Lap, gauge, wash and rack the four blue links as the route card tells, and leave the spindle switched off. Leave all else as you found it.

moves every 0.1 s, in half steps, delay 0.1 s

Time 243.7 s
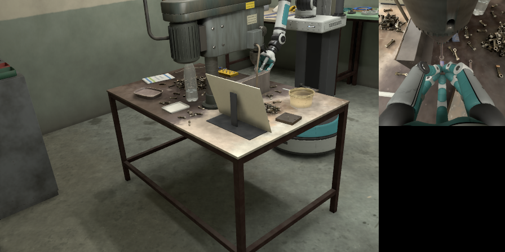C525 R589659756444563446496563577007t500488645i513497646m508510646r495509647l490498646e653532834

R501506504t499507496
R501522504t499507496
R501530504t499507496
R501532502t499507496r511488490
R502530506t499507496
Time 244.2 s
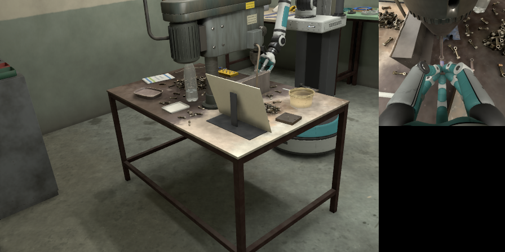C525 R589663756444563446496563578007t500488645i513497646m508511646r495509647l490498646e652534833

R505524509t499507496
R511516513t499507496r512487489
R513506513t499507496r511488490
R508500510t499507496
Rt499507497
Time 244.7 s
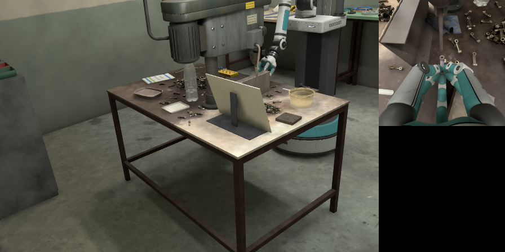C525 R591668759444563446496563577007t500488645i513498646m508511646r495509647l491498646e651537831

Rt499507496
Rt498507496
Rt498507496
R501498502t498507496
Rt498507496
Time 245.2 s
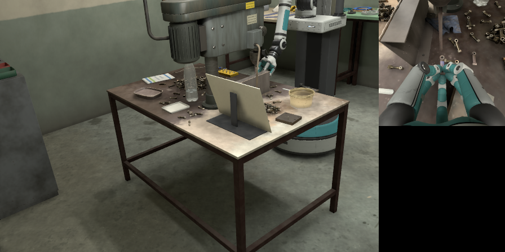C525 R591668759444563446496563577007t500488645i513498646m508511646r495509647l490498646e651537831

Rt498507496
Rt498507496i485508490
Rt498507496
Rt498507496l524511481
Rt498507496
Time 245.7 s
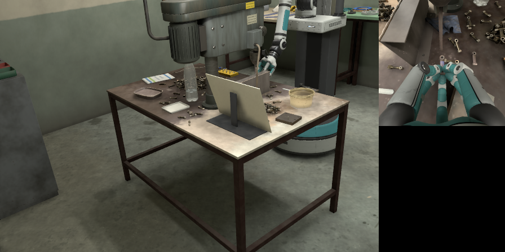C525 R591668759444563446496563577007t500488645i513498646m508511646r495509647l490498646e651537831

Rt498507496
Rt498506496
Rt498506496
Rt498506496
Rt498506497r512488490
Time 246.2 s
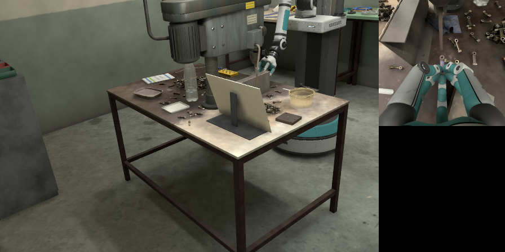C525 R591668759444563446496563577007t500488645i513498646m508511646r495509647l490498646e651537831

Rt498506497m483482483
Rt498506497
Rt498507496
Rt498507496
Rt498506496
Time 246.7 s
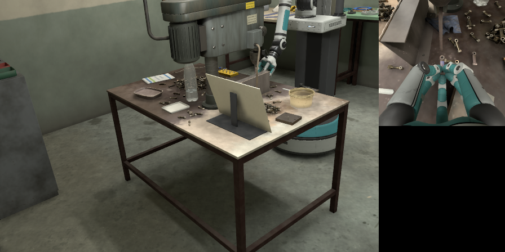C525 R591668759444563446496563577007t500488645i513498646m508511646r495509647l490498646e651537831

Rt498506496
Rt498506497
R504498507t498506497
R511498515t498506497
R522496526t498506497
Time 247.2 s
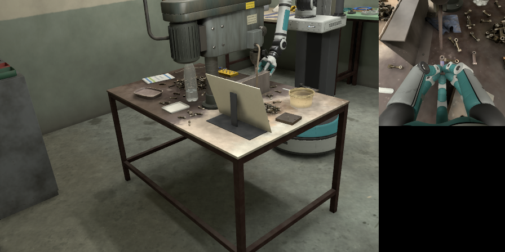C525 R592668760444563446496563578007t500488645i513498646m508511646r495509647l490498646e651537831

R528494539500500500500t498506497
R519492555503502497500t498506497
R502488567508504491500t498506496
R478484579513508487500t498506496
R460482588516510486500t498506496
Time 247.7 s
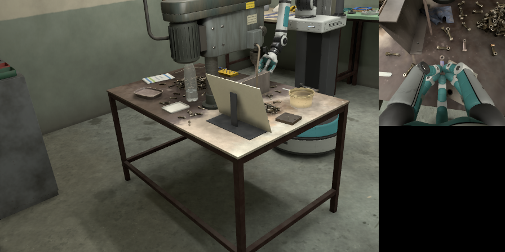C525 R595667774446568450501560580007t500488645i513498646m508511646r495509647l490498646e652531835

R451490591516510486500t498506497
R447504588516510486500t498506497
R447518581516510486500t498506497
R449524572517508488500t498506497
R465522552512506492500t498506497
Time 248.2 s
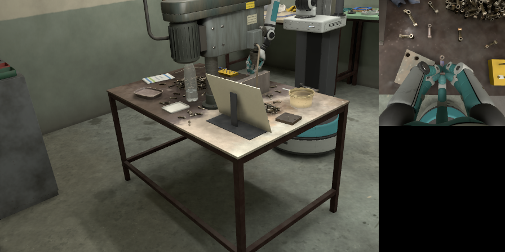C525 R583667795451580465514547587007t500488645i513498646m508511646r495509647l490498646e645525847

R482516527505504496500t498506497
R491518518504502499500t498506497
R491524516504502499500t498506497m482482483
R493522511t498506497
R498516505t498506497
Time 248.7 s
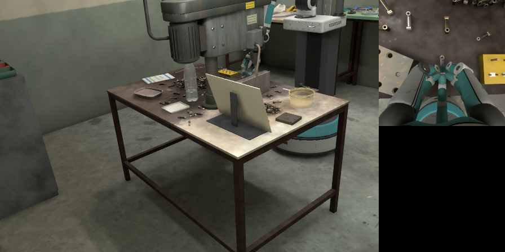C525 R576675804454584472519540590007t500488646i513498646m508511646r495509647l490498646e639529849

R499508504t498506496
Rt498505497i488507492m485484486r510490492l521509484
Rt499502499i495503497m493493495r504496497l509504494
R501500502t500500501i501500500m500499500r500500499l499500500
Rt500499500m500501500r500501500
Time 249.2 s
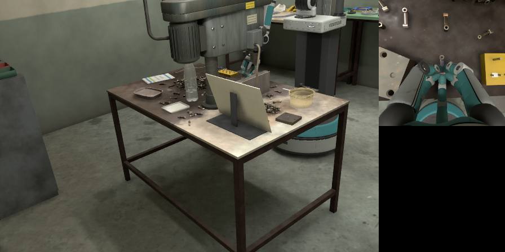C525 R576677804454584472519540589008t500488646i513498646m508511647r494509647l490498647e638531849

Ri501500500
Rt500499499m500500499r500500499l500500499
Rt500497500i502499500m501501499r499501499l499500499
Rt500496500i504499499m502503499r498503499l497499499
Rt500498500m502503499l496499499
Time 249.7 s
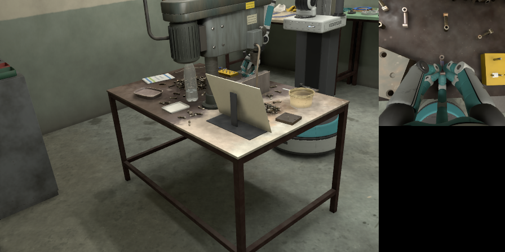C525 R576677804454584472519540590013t500485646i515497646m509513647r493511647l488497646e638531848

Ri502500500m501502500l498499500
Rt500499501i500499501r497503501l496498501
Rt500495501i503498501m502503501r495505501l494497501
Rt500492500i505497500m503505500r494506500l492497500
Rt500493500i505497500m503504500l494498500
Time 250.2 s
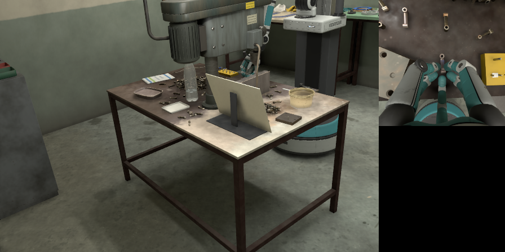C525 R576677804454584472519540590020t500482646i518496647m511516646r490515647l483495646e638531848

R501498502r495505500
Rr496505501
Rr496505501
R501498502r496505502
R501496502
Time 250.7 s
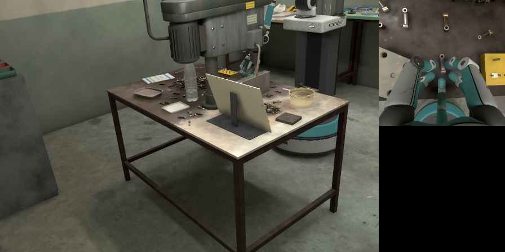C525 R576676804454584472519540590032t500475646i523493647m514520646r487518645l477493646e638531849

R501496502r496505503
R501496502
hold
Rr498503502
hold
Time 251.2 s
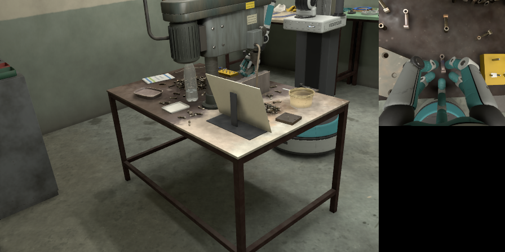C525 R576676804454584472519540590033t500475646i523493647m514520646r485521646l477493646e638530849

hold
hold
hold
Rr498502502
hold
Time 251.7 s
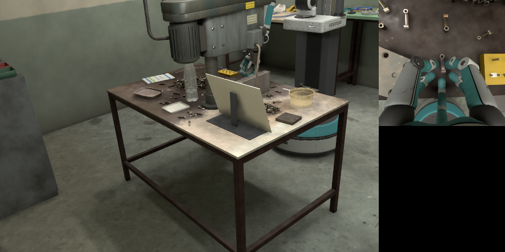C525 R576676804454584472519540590033t500475646i523493647m514520646r485520647l477493646e638530849

hold
R501496504
R501492504
R504486505r499502501
R506478504r500500499
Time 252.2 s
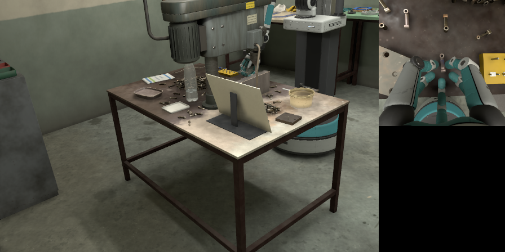C525 R577675805454584472520540590034t500475646i523493647m514520646r484522648l477493646e638530849

R508468506500500500500r502498498
R509458508
R509458508
R506468506
R503480503
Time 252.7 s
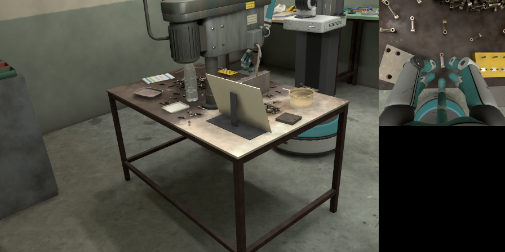C525 R579666806454584472519540590033t500475646i523493647m514520646r485520647l477493646e643523852

hold
hold
hold
hold
hold
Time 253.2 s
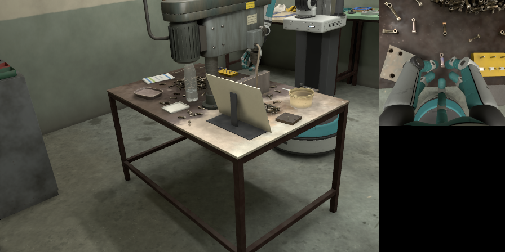C525 R579664806454584472520540590033t500475646i523493647m514520646r485520647l477493646e644521853

hold
hold
hold
hold
hold
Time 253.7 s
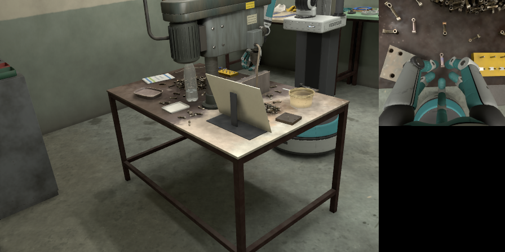C525 R579664806454584472520540590033t500475646i523493647m514520646r485520647l477493646e644521853

hold
hold
hold
hold
hold
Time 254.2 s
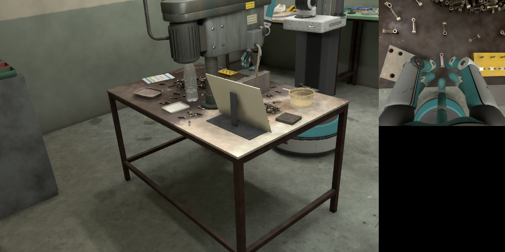C525 R579664806454584472520540590033t500475646i523493647m514520646r485520647l477493646e644521853

hold
hold
hold
hold
hold
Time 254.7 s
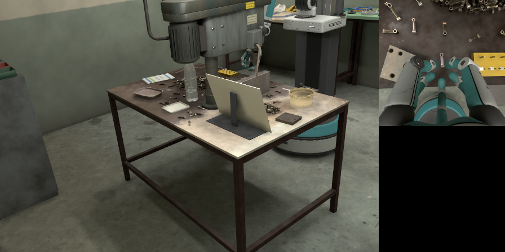C525 R579664806454584472520540590033t500475646i523493647m514520646r485520647l477493646e644521853

hold
hold
hold
hold
hold
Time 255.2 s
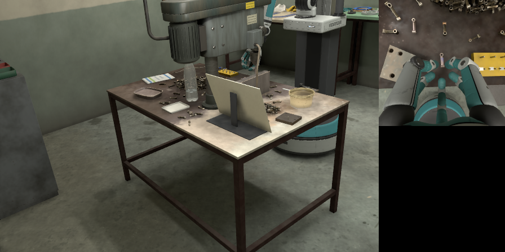C525 R579664806454584472520540590033t500475646i523493647m514520646r485520647l477493646e644521853

hold
hold
hold
hold
hold
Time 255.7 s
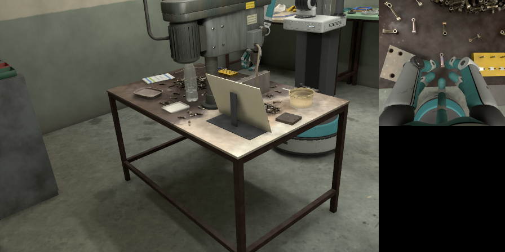C525 R579664806454584472520540590033t500475646i523493647m514520646r485520647l477493646e644521853

hold
hold
hold
hold
hold
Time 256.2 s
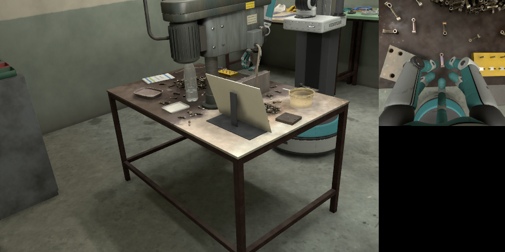C525 R579664806454584472520540590033t500475646i523493647m514520646r485520647l477493646e644521853

hold
hold
hold
hold
hold
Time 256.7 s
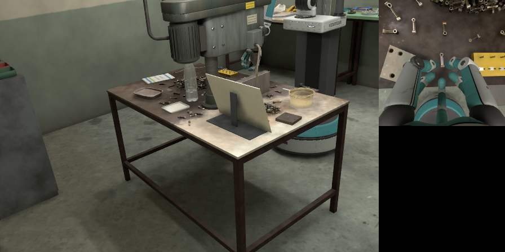C525 R579664806454584472520540590033t500475646i523493647m514520646r485520647l477493646e644521853

hold
hold
hold
hold
hold
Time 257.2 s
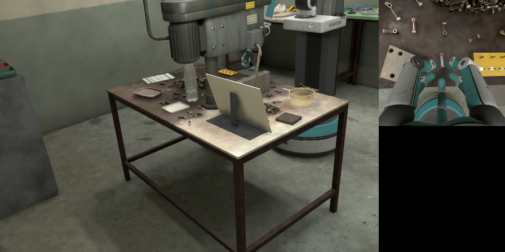C525 R579664806454584472520540590033t500475646i523493647m514520646r485520647l477493646e644521853

hold
hold
hold
hold
hold
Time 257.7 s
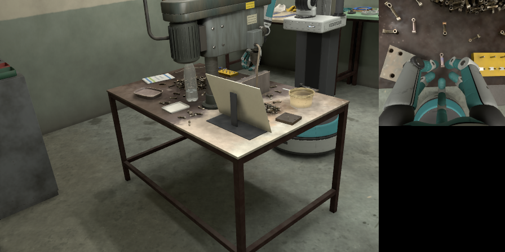C525 R579664806454584472520540590033t500475646i523493647m514520646r485520647l477493646e644521853

hold
hold
hold
hold
hold
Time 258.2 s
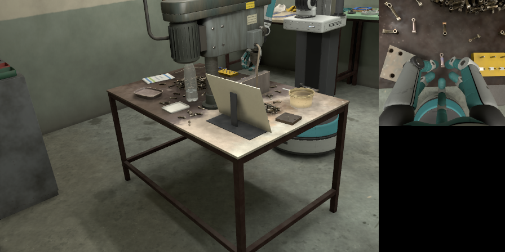C525 R579664806454584472520540590033t500475646i523493647m514520646r485520647l477493646e644521853

hold
hold
hold
hold
hold
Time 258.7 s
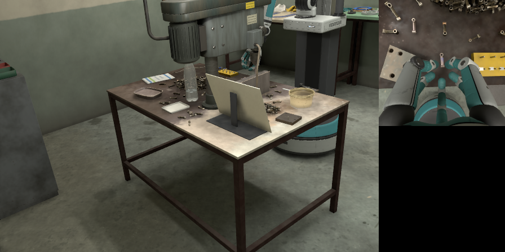C525 R579664806454584472520540590033t500475646i523493647m514520646r485520647l477493646e644521853

hold
hold
hold
hold
hold
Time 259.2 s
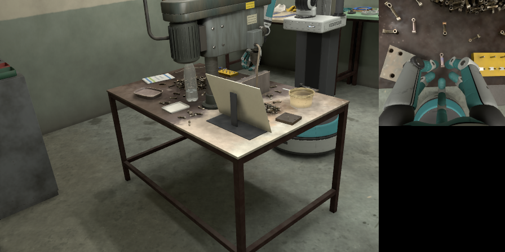C525 R579664806454584472520540590033t500475646i523493647m514520646r485520647l477493646e644521853

R495500516499500503500t500501500i498500500m499499500r501499500l501500500
R491504535496500506500t500505500i496501500m498497500r503496500l504501500
R482508559492502509500t500505498i492503497m495493497r505493497l508503497
R474512579491502511500t500501500i499500500m500499500r500499500l501500500
R472514592489502512500t500499500i499500500m501500500r500499500l501500500
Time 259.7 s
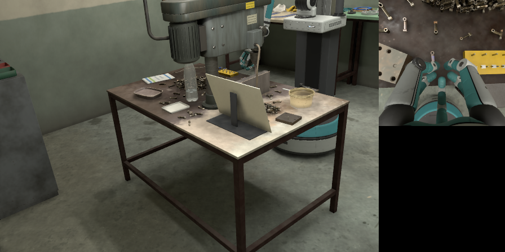C525 R576666815450581470518544588023t500480645i518494645m511516645r489516645l482494645e641521856

R472516598486500513500t500507497i491503495m495493495r506492495l509503495
R470516599486500515500t500500501i500500501m500501501r500500501l500500501
R468516599488502515500t500501500i498501500m499499500r501499500l502501500
R468518599488502515500t500504498i493502497m496494497r504494497l507502497
R468518599486502515500t500499501i502500501m501501501r499501501l498500501
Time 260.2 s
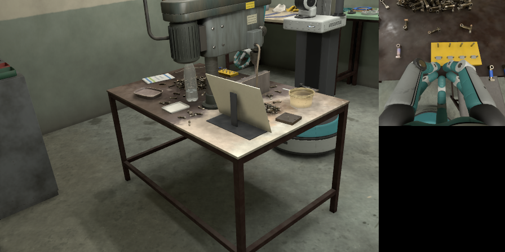C525 R568670839441571462513555582020t500481646i516495645m510514645r490514645l484495645e628526871

R468516599486502515500i505499502m502503502r498504502l495499502
R468516599488500515500i507498503l493498503
R471516594490500514500
R474514585490502514500
R481510561491502511500
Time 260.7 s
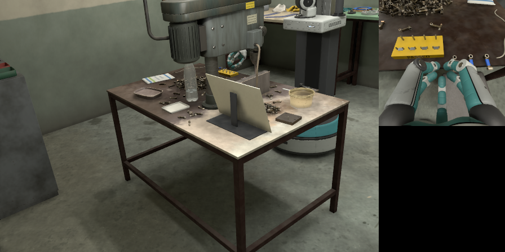C525 R558675868431556454505567574023t500480647i518494646m511516646r489516646l481494646e617538894

R488506540
R494502519499500503500
hold
hold
hold
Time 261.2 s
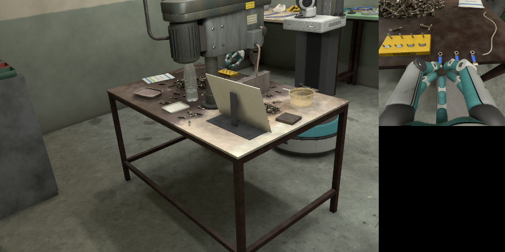C525 R555676875429551453502569572024t500480647i519494646m511516646r489516646l481494646e615543903

hold
hold
R502498499
R503498497
hold
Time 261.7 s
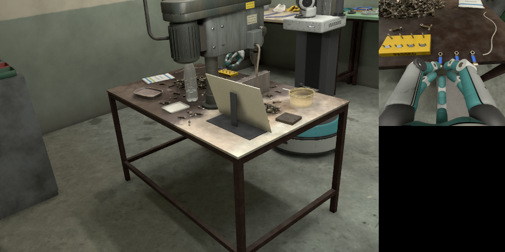C525 R555676875428551453502569572024t500480647i519494646m511516646r489516646l481494646e615543903

hold
hold
hold
hold
hold
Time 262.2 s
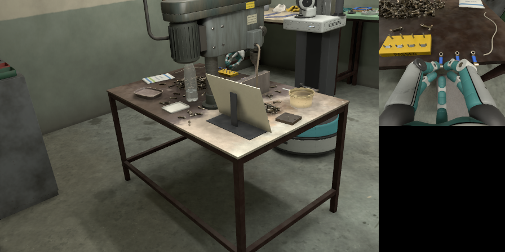C525 R555676875428551453502569572024t500480647i519494646m511516646r489516646l481494646e615543903

hold
hold
hold
hold
hold
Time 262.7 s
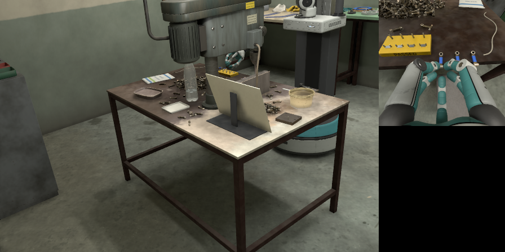C525 R555676875428551453502569572024t500480647i519494646m511516646r489516646l481494646e615543903

hold
hold
R497504497
R490512491
R485518486
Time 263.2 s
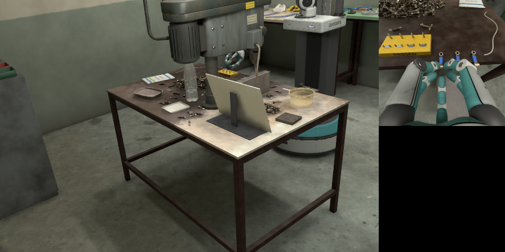C525 R555677874429551453502569572024t500480647i519494646m511516646r489516646l481494646e614544903

R482520485500502500500
R485516486
R490508491
R494502496
hold
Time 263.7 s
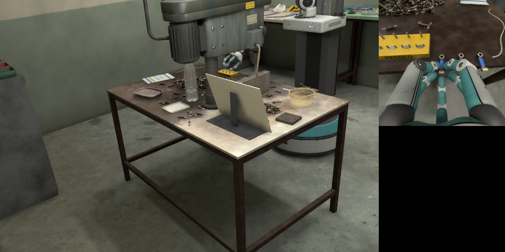C525 R550681871428551453503569572024t500480647i519494646m511516646r489516646l481494646e612549899

hold
hold
hold
hold
Rt500503500i498500500m499498500r501498500l502500500
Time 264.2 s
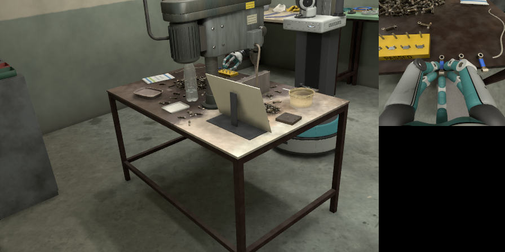C525 R550681870428552453503569572024t500480647i519494646m511516646r489516646l481494646e612549899

Rt500505500i496501500m498497500r502496500l504501500
Rt500505500i496501500m497496500
Rt500505500i496502500m497496500r503496500l504501500
Rt500502500i495502500m497496500r503496500l504501500
Rt500500499m497496500r503496500l504502500
